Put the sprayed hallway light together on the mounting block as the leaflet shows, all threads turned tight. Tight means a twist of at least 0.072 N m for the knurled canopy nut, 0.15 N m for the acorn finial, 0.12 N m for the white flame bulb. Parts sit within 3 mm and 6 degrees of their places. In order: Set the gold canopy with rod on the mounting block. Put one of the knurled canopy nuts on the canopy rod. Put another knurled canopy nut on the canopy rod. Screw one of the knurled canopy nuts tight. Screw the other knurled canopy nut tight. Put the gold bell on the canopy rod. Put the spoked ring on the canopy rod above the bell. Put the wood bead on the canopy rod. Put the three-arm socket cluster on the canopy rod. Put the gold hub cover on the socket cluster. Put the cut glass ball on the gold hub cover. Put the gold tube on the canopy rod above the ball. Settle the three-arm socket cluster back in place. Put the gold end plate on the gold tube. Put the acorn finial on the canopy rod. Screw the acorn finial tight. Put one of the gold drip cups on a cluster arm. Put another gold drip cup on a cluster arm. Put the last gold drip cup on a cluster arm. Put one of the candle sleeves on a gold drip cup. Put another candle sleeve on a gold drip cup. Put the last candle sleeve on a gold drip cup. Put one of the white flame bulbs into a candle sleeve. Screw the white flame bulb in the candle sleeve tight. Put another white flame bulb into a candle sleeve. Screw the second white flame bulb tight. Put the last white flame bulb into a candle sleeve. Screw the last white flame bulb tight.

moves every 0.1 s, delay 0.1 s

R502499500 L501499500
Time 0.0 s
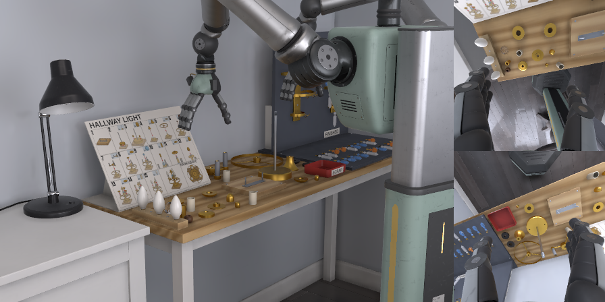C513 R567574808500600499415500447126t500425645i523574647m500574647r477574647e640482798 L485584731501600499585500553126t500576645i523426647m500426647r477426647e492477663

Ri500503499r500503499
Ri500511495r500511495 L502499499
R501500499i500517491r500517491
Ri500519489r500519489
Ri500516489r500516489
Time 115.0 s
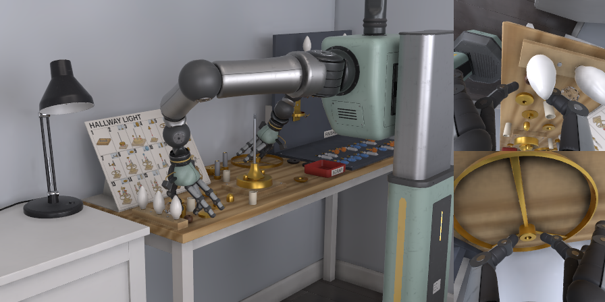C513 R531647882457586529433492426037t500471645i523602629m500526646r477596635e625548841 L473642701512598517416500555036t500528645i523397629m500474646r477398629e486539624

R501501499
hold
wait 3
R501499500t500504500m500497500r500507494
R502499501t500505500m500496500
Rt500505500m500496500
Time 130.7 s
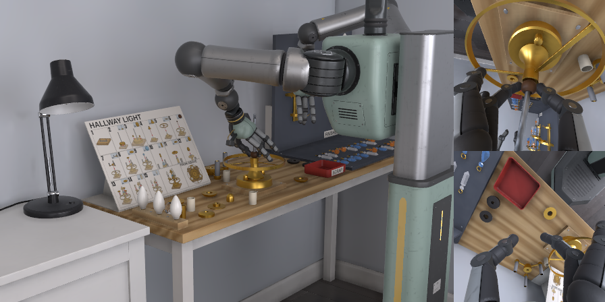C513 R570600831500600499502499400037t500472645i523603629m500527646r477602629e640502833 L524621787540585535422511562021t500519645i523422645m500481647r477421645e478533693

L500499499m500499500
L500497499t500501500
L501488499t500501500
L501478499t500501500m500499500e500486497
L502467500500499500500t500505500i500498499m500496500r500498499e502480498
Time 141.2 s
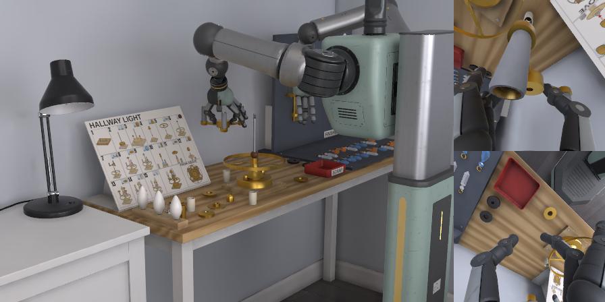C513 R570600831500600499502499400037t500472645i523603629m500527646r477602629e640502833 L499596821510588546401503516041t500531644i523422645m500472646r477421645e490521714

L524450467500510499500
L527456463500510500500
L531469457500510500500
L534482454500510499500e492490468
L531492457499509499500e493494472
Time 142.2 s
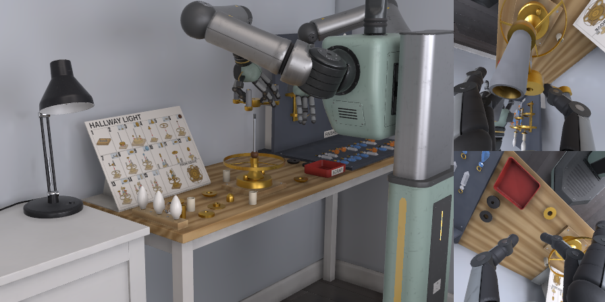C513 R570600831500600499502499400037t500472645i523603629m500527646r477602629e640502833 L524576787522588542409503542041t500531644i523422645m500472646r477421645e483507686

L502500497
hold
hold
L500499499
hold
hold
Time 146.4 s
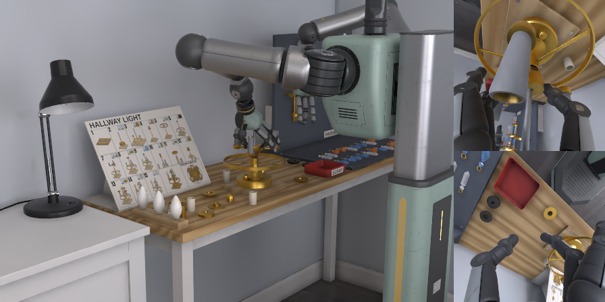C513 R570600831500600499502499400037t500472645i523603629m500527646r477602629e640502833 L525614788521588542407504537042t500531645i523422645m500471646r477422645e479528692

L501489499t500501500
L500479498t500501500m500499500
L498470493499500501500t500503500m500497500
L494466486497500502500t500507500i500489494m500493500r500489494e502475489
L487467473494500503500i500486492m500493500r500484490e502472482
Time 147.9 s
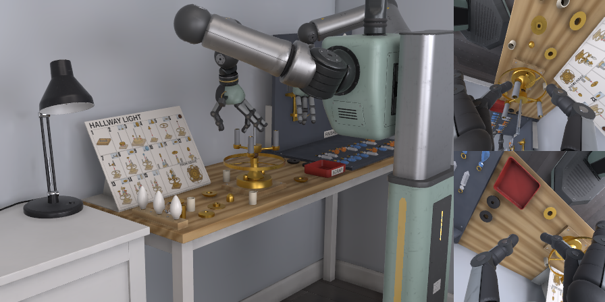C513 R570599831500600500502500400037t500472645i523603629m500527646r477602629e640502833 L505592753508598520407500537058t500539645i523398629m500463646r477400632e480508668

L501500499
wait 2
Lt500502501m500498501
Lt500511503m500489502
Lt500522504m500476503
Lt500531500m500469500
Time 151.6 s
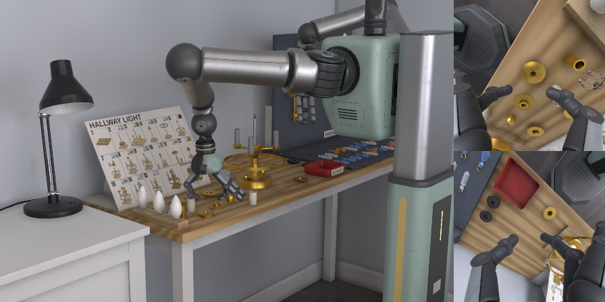C513 R570600831500600500502500400037t500472645i523603629m500527646r477602629e640502833 L487642719506600501401505516053t500536633i523399630m500465635r477399631e475532655

L499506495e500512497
L500504496e500508497
L500502498
L500499499
hold
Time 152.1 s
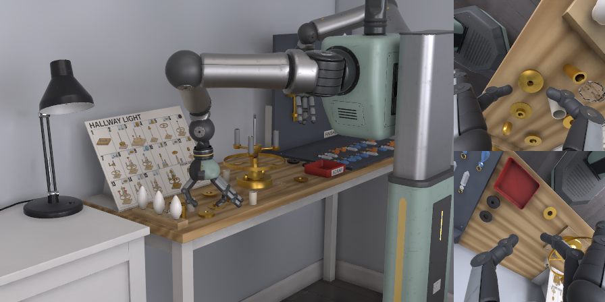C513 R570599830500600500502500400037t500472645i523603629m500527646r477602629e640502833 L486645717506600500401506515053t500536633i523399631m500465635r477399631e475536653

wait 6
L501500501
hold
hold
hold
L501506499499499501500
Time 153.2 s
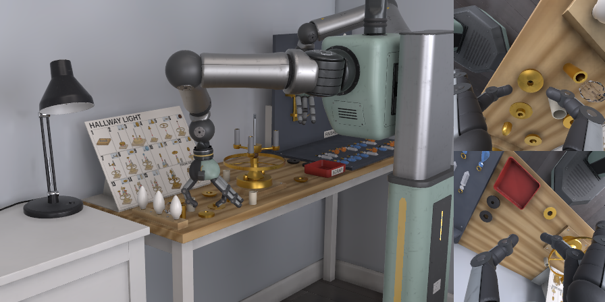C513 R570600831500600500502500400037t500472645i523603629m500527646r477602629e640502833 L486645717506600500401506515053t500536633i523399631m500465635r477399631e475536654

L502513500
L502515500
L501512499
L501507499
L501503499
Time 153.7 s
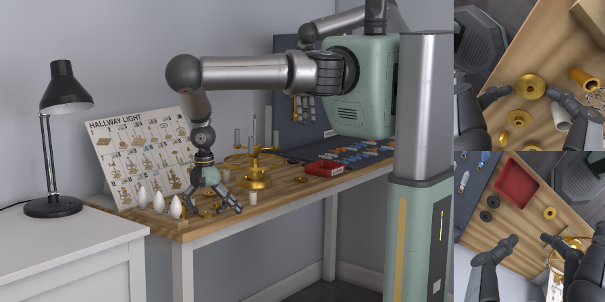C513 R570600831500600500502500400037t500472645i523603629m500527646r477602629e640502833 L486651717505600499401505514053t500536633i523399631m500465635r477399631e475539656

L501502500
hold
hold
Lt500501501
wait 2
L501500499t500497497i500498498m500503496r500498498
L502499498t500495497m500505496
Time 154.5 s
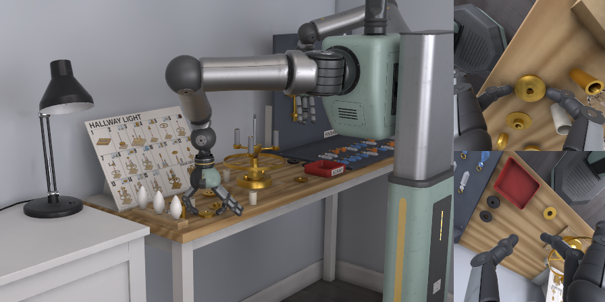C513 R570600830500600500502500400037t500472645i523603629m500527646r477602629e640502833 L486652717505600499401505514052t500536632i523399631m500466634r477399631e475540656

hold
L501498499i500498498m500504499
Lm500505500
Lt500499500m500505500
Lt500495500m500501499
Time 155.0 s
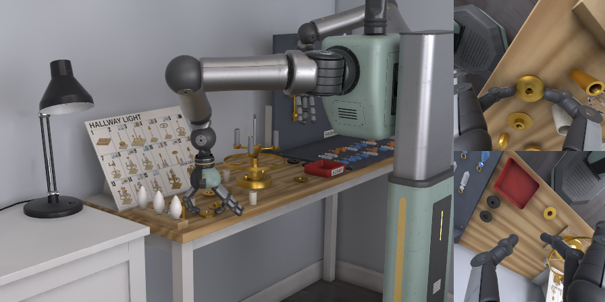C513 R570599830500600500502500400037t500472645i523603629m500527646r477602629e640502833 L486652717505600499401505514043t500532629i523400632m500472631r477400631e475540656

Lt500492499i500499499m500504498r500499499
Li500501501m500505498r500501501
Li500502502m500508497r500503502
Li500503503m500510496r500504503
Lt500494498i500504503m500511496r500504503
Li500505504m500512496r500507505
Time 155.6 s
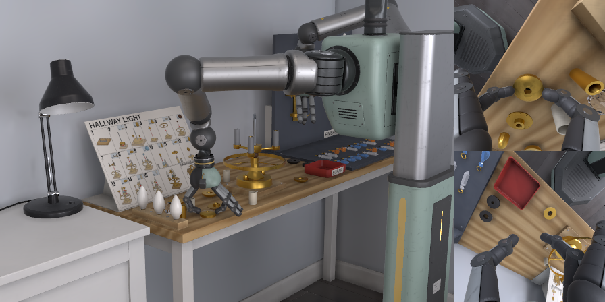C513 R570600831500600500502500400037t500472645i523603629m500527646r477602629e640502833 L486651717505600499401505514042t500529629i523403635m500469631r477404634e475540656

Lt500493497i500504503m500513495
Li500503502r500507504
L501498500r500507504
L501490500i500502501r500507504
L502481503i500503502r500507504
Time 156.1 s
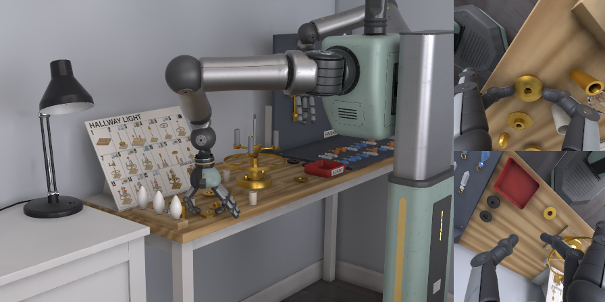C513 R570600831500600500502500400037t500472645i523603629m500527646r477602629e640502833 L486651717505600499401505514042t500529629i523410639m500469631r477414641e475539655

L507473512500501500500i500504502r500506503
L513468522500502500500
L519464533500502500500i500503501r500504501e499480532
L523460540500503500500i500504502r500503501
L524457542500503500500i500505502
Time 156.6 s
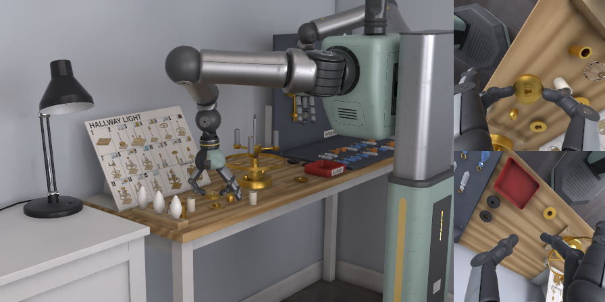C513 R570599830500600500502500400037t500472645i523603629m500527646r477602629e640502833 L492635728505600499402505517042t500529629i523415642m500469631r477422645e475530666

L525456542500503500500i500505502e507470543
L525457542500503499500i500504502e512464544
L524456544500503499500e516464544
L524456543500503500500e520463541
L525456543500503500500e523466540
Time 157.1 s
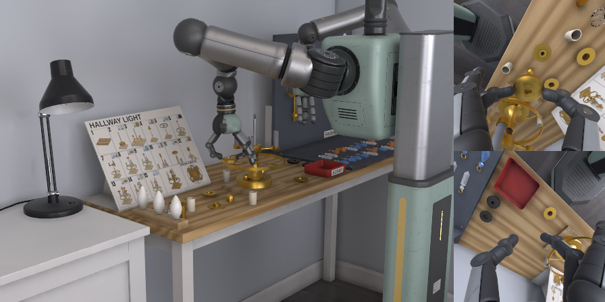C513 R570600831500600500502500400037t500472645i523603629m500527646r477602629e640502833 L505612752505600498403505522042t500529629i523421645m500469631r477423645e482511689

L524457541500503500500e526469537
L524456542501504499500e531467535
L523457541501504499500e532471533
L523459540501503500500e532478533
L521463536501502500500e534478529
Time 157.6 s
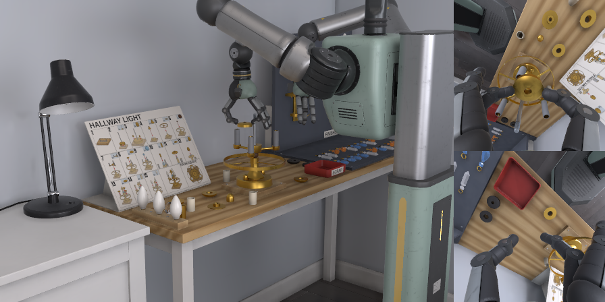C513 R570600831500600500502500400037t500472645i523603629m500527646r477602629e640502833 L518589775505600498404506528042t500529629i523421645m500469631r477423645e498495707

L518469530500502500500e534479523
L512480520500502500500e524488517
L507491512e514496512
L503497505
L501499502
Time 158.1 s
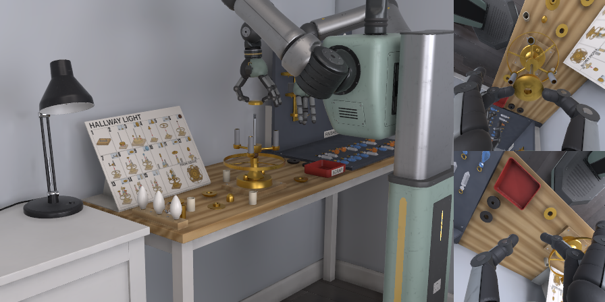C513 R570600831500600499502499400037t500472645i523603629m500527646r477602629e640502833 L525578788505600498405506531042t500529629i523421645m500469631r477423645e510489715

hold
hold
hold
hold
hold
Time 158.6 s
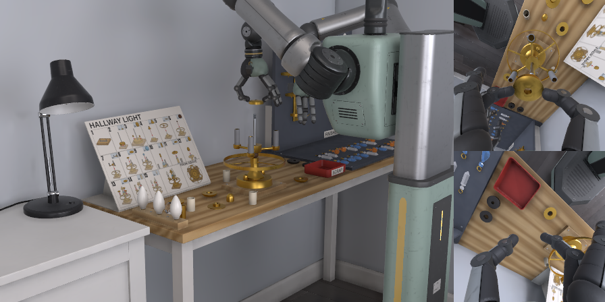C513 R570600831500600499502499400037t500472645i523603629m500527646r477602629e640502833 L525578788505600498405506531042t500529629i523421645m500469631r477423645e510489715

hold
L500499498
L500499497
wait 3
L498509498
L497518498501500501500
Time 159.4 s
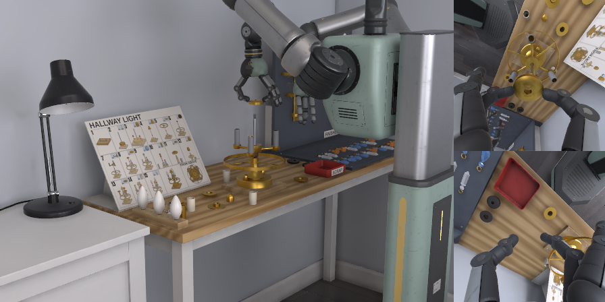C513 R570600831500600499502499400037t500472645i523603629m500527646r477602629e640502833 L525579788505600498405505531042t500529629i523421645m500469631r477423645e509490715

L497518498
L498514498
L499511498
L500508498
hold
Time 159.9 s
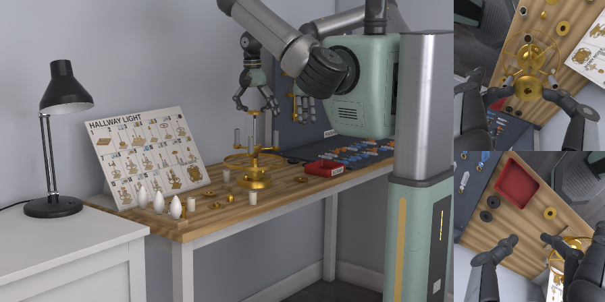C513 R570600831500600499502499400037t500472645i523603629m500527646r477602629e640502833 L524587788504600499405504531042t500529629i523421645m500469631r477423645e506494716

hold
hold
L500508498502500500500
L500517498505500499500
L499520497511500497500
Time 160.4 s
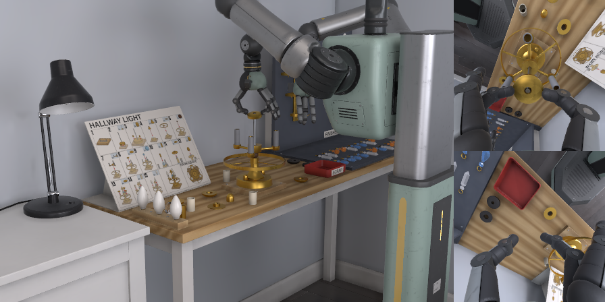C513 R570600831500600499502499400037t500472645i523603629m500527646r477602629e640502833 L524591788505600502405504531041t500529629i523421645m500470631r477423645e503496715

L499519497517500494500
L498518496523499492500
L498519496525499492500e461531453
L499524497521499493500
L499529498516499495500
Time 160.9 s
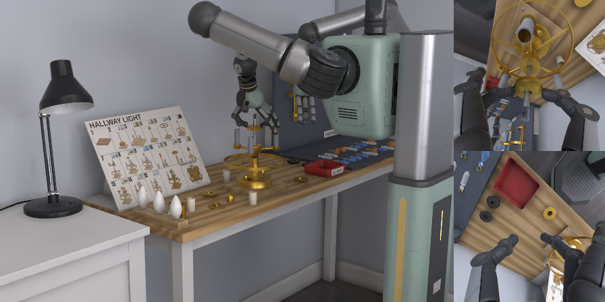C513 R570599830500600499502499400037t500472645i523603629m500527646r477602629e640502833 L524602788517591538405504532040t500528629i523421645m500470631r477423645e484510695

L499526498509499497500
L500521499
L500516499
L500510499
L499505499
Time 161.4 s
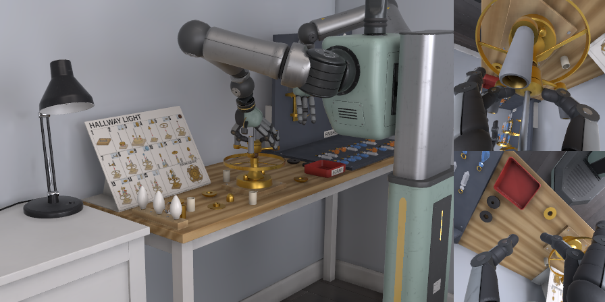C513 R570600831500600499502499400037t500472645i523603629m500527646r477602629e640502833 L524612788519587545405504531040t500528629i523421645m500470631r477423645e480520692

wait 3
L500500499t500497499m500506498
Lt500500501m500501500
Lt500501500m500499500
L500499499
Lt500502500m500498500
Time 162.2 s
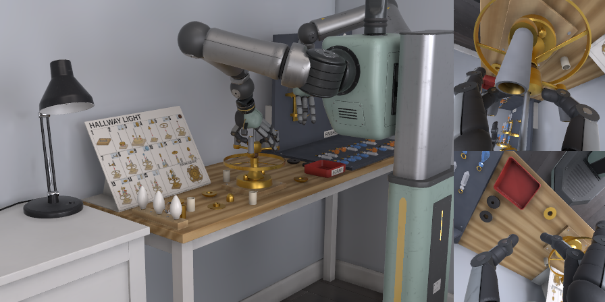C513 R570600831500600499502499400037t500472645i523603629m500527646r477602629e640502833 L524613788519587545405504531041t500528629i523421645m500469631r477423645e480520692

L500497499t500503500i500498499r500498499
L501489498t500506503i500497499m500495505r500497499
L500480497t500508506i500487493m500494507r500486493
L497472494499500501500i500486492m500496504r500483491e503481492
L492469487497500502500i500487492r500485490e504476488
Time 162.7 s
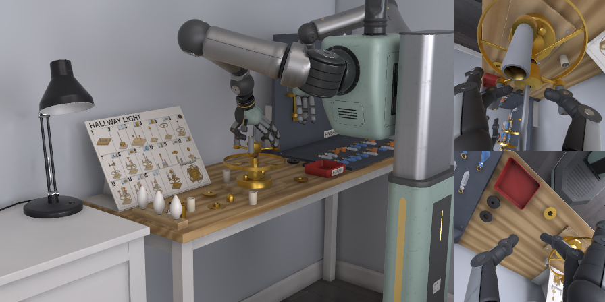C513 R570600831500600499502499400037t500472645i523603629m500527646r477602629e640502833 L524607787519587545405504531054t500535633i523413641m500463636r477414641e481515690

L483474474494501503500i500490493m500501500r500490492e503477480
L475483461491501504500i500493494r500492493
L470487454489500505500i500495496r500494495
L469488453488500505500i500495496
L473489459490500504500e504485479
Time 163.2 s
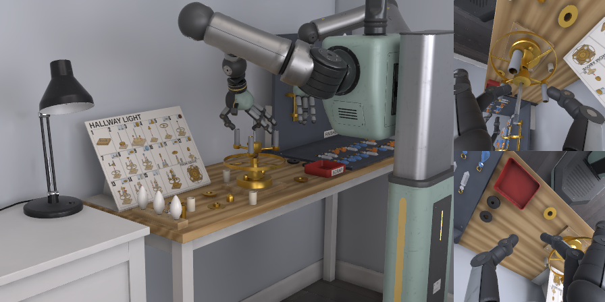C513 R570600831500600499502499400037t500472645i523603629m500527646r477602629e640502833 L513597772513593534405502531056t500538635i523401632m500464637r477399631e482507679

L478491466491500504500r500499499
L483493474493500503500i500499499
L489495483495500502500
L494497491
Li500498498
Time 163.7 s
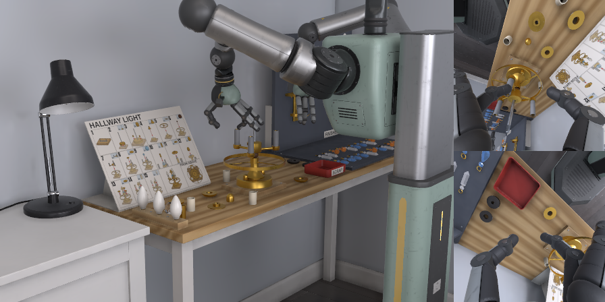C513 R570600831500600499502499400037t500472645i523603629m500527646r477602629e640502833 L502592755508598520405501531056t500537635i523399631m500464637r477398629e483501669

hold
hold
hold
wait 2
L502499500
hold
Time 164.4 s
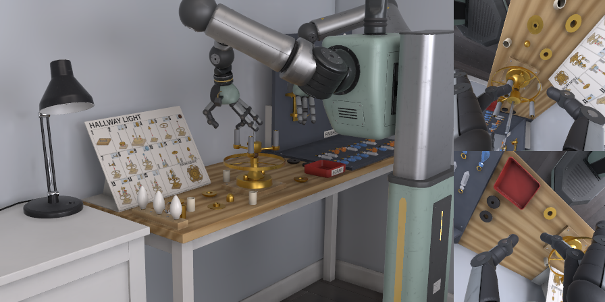C513 R570600831500600500502500400037t500472645i523603629m500527646r477602629e640502833 L501592755507598520405501531056t500538635i523399631m500464637r477398629e483501670

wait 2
Lt500502502m500498502
Lt500511508m500490507
Lt500524511m500476510
Lt500531508m500471508
Lt500526503m500475503
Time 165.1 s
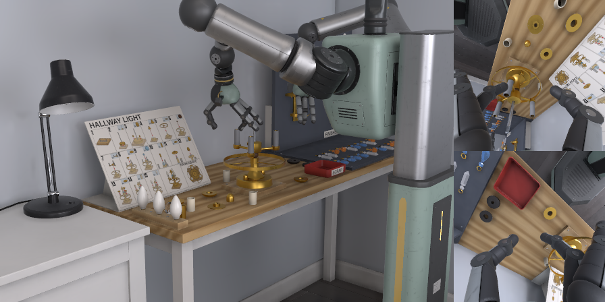C513 R570600831500600499502499400037t500472645i523603629m500527646r477602629e640502833 L502592755507598520405501531090t500553644i523399631m500446646r477398629e483501670

Lm500486500
Lt500508499
Lm500498500
hold
L499501498t500492500i500498498m500504500
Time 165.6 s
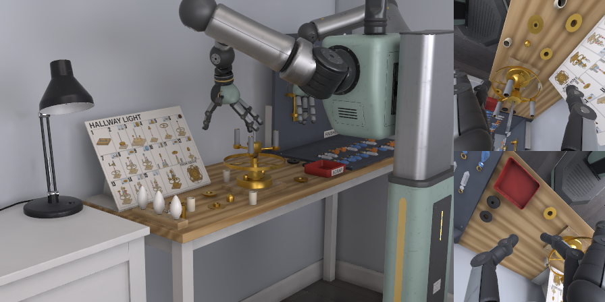C513 R570600831500600499502499400037t500472645i523603629m500527646r477602629e640502833 L502592755507598520405501531126t500575645i523399631m500426647r477398629e483501670

L497504496t500488500m500508500
L494506494499500501500t500489500m500510500
L492508492t500491499i500498498m500510499
L490511490498499501500t500493499m500510499
L488513489t500494500m500510500
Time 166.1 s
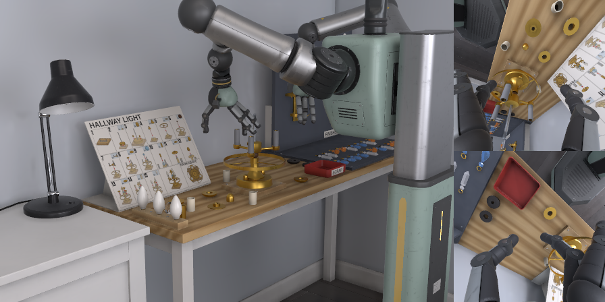C513 R570600831500600499502499400037t500472645i523603629m500527646r477602629e640502833 L499596753506598519405500531105t500562645i523400631m500439647r477398629e482503668

L486515488498499501500t500494500m500510500
L484517486498499501500t500494500m500511500
L482518485498499501500t500493500m500511500
L481519484498499501500t500492500m500511500e498507496
L482519484497499501500t500492500m500512500e496511496
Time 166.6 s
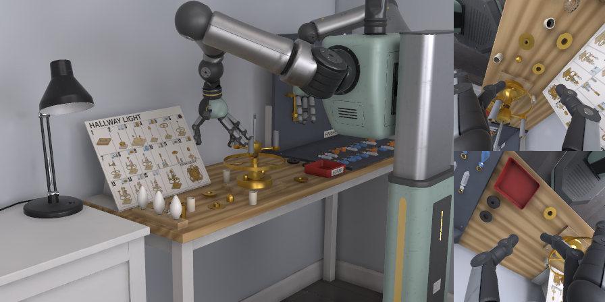C513 R570600831500600499502499400037t500472645i523603629m500527646r477602629e640502833 L490605746505599515404500529081t500553645i523400631m500455647r477398629e480508665

L482518485497499501500t500492500m500512500e493519495
L481519484497498501500t500492500m500505500
L481520483497498501500t500491500m500504500
L482519484498499501500t500491500
L482519485498499501500t500491500e496516496
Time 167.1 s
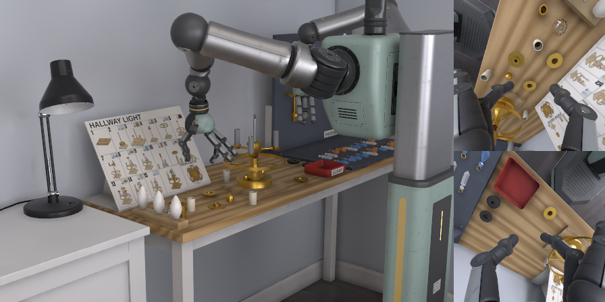C513 R570600831500600500502500400037t500472645i523603629m500527646r477602629e640502833 L479616738503599510404501527058t500542645i523400631m500466647r477398629e478515662

L481520484497499501500t500499500m500504500e495520496
L481519485497499501500t500496499i500499499m500509498r500502502e496516497
L482519485498499501500i500497498m500501500r500499500e498510499
L483519485498499501500m500501500e498510500
L484517486498499501500t500497500m500496501e497516498
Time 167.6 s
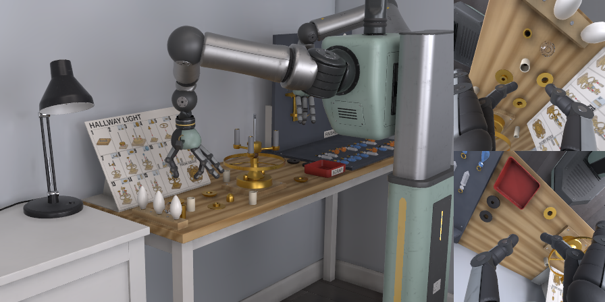C513 R570600831500600500502500400037t500472645i523603629m500527646r477602629e640502833 L469627730502600505403501525047t500536645i523399631m500472646r477397629e476523659

L485516487498499501500e497517498
L486514488498499501500e498512500
L488512489498499501500e499506503
L490510491498499501500m500499500
L492508493
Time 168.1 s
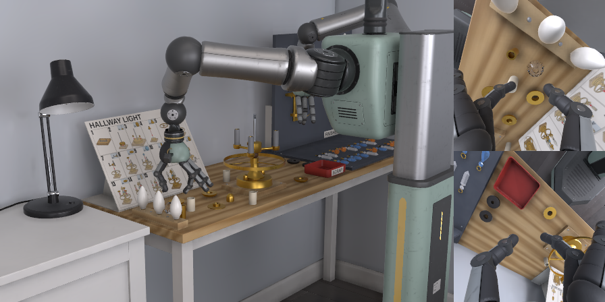C513 R570600830500600500502500400037t500472645i523603629m500527646r477602629e640502833 L461635723501600501403501524047t500534645i523397629m500469647r477397629e475529658

L494506495
L496505495499500500500
L498503497
L499501498
hold
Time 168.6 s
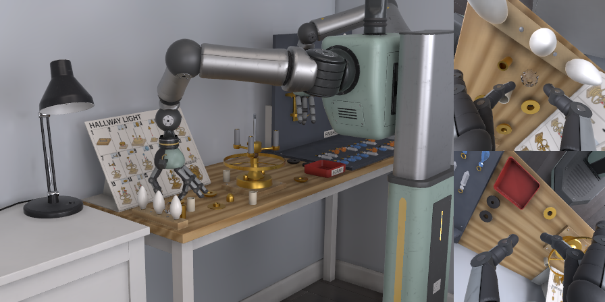C513 R570599830500600500502500400037t500472645i523603629m500527646r477602629e640502833 L458638721501600500403501523047t500533645i523397629m500468647r477397629e475530659

hold
hold
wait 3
L502506500500499501500
L503512501
L503515500
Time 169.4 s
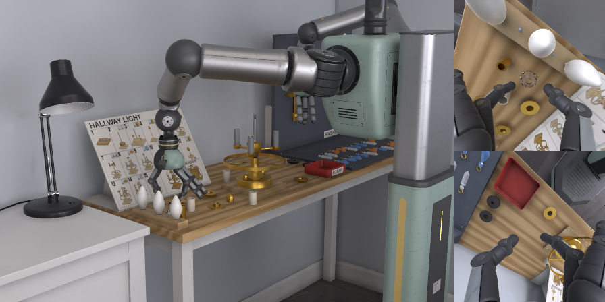C513 R570599830500600500502500400037t500472645i523603629m500527646r477602629e640502833 L458640721500600500403500523047t500533645i523397629m500468647r477397629e475531659

L501514500
L501511500e499513503
L501509500e499513501
L501506499
hold
